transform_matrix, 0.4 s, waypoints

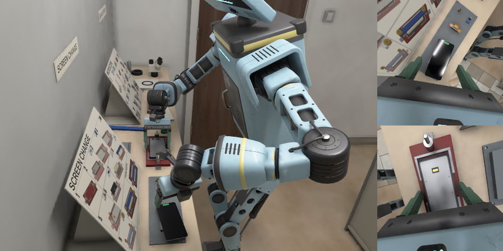R 383 -41 798, 1 35 -94, 100 -2 0, 87. L 358 403 891, 14 -40 -91, -94 -34 0, 85. Base. Camera 437 1093 1518, -14 -87 -48, -99 13 6
right matrix: 0.018 1.000 0.007 0.383 0.938 -0.019 0.345 -0.041 0.345 0.000 -0.939 0.798; gripper: 0.087
left matrix: 0.308 -0.941 0.141 0.358 -0.853 -0.339 -0.398 0.403 0.422 0.003 -0.907 0.891; gripper: 0.085
base: 0.000 0.000 0.000

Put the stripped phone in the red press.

right matrix: 0.018 1.000 0.007 0.383 0.939 -0.020 0.345 -0.041 0.345 0.000 -0.939 0.800; gripper: 0.066
left matrix: 0.308 -0.941 0.141 0.359 -0.853 -0.339 -0.398 0.403 0.422 0.002 -0.907 0.891
